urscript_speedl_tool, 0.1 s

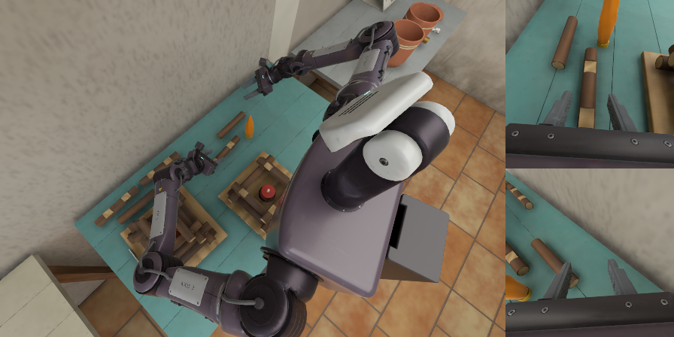R 14 845 733, -79 60 -11, -14 0 99, 52. L -109 895 433, 46 64 62, 80 0 -60, 52. Base. Camera 964, 5 92 39, 100 -5 0

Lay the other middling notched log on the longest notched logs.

speedl(in_tool([0.000, 0.000, 0.000, 0.00, 0.00, 0.00]), a=5) # right
rq_move(135) # right
speedl(in_tool([-0.007, -0.003, 0.047, 0.00, 0.00, 0.00]), a=5) # left
rq_move(134) # left
set_base([0.000, 0.000, 0.00])
